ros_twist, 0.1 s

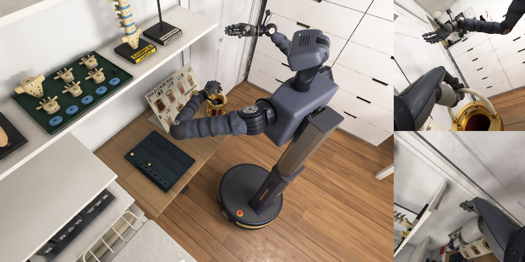R 601 -123 1340, 1 100 -4, 100 -1 -9, 96, tips 15 -12 123, 21 106 124, 4 106 125, -13 107 122, -28 104 102. L 492 32 1053, 9 -67 -74, -34 67 -65, 0, tips 14 -39 123, 24 -49 125, 6 -47 123, -10 -43 56, -22 -42 51. Base. Camera -257 742 2058, 47 -33 -82, -57 -82 0

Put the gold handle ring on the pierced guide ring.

right_twist: {linear: {x: 0.000, y: 0.000, z: 0.000}, angular: {x: 0.00, y: 0.00, z: 0.00}}
right_gripper: {position: 0.096}
right_thumb: {thumb_x: 0.000, thumb_y: 0.000, thumb_z: 0.000}
right_index: {index_x: 0.000, index_y: 0.000, index_z: 0.000}
right_middle: {middle_x: 0.000, middle_y: 0.000, middle_z: 0.000}
right_ring: {ring_x: 0.000, ring_y: 0.000, ring_z: 0.000}
right_little: {little_x: 0.000, little_y: 0.000, little_z: 0.000}
left_twist: {linear: {x: 0.001, y: 0.005, z: -0.018}, angular: {x: -0.06, y: -0.01, z: 0.00}}
left_gripper: {position: 0.000}
left_thumb: {thumb_x: 0.000, thumb_y: 0.000, thumb_z: 0.000}
left_index: {index_x: 0.000, index_y: 0.000, index_z: 0.000}
left_middle: {middle_x: 0.000, middle_y: 0.000, middle_z: 0.000}
left_ring: {ring_x: 0.000, ring_y: 0.000, ring_z: 0.000}
left_little: {little_x: 0.000, little_y: 0.000, little_z: 0.000}
cmd_vel: {linear: {x: 0.000, y: 0.000}, angular: {z: 0.00}}
